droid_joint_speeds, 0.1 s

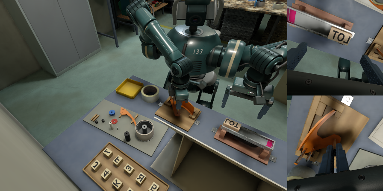R joints 144 -7 -125 94 -28 62 -57, 361 67 926, 0 0 -100, 85 53 0, 6. L joints -12 126 32 113 129 -90 38, 352 301 1009, 0 0 -100, 0 -100 0, 110. Torso joints 244. Base. Camera 869 229 1513, -59 -40 -70, -49 87 -7

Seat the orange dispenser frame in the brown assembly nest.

[-0.03, -0.01, -0.02, 0.03, -0.03, -0.06, 0.02, 1.00, 0.00, 0.00, 0.00, 0.00, 0.00, 0.00, 0.00, 0.00, 0.000, 0.000, 0.000, 0.00]
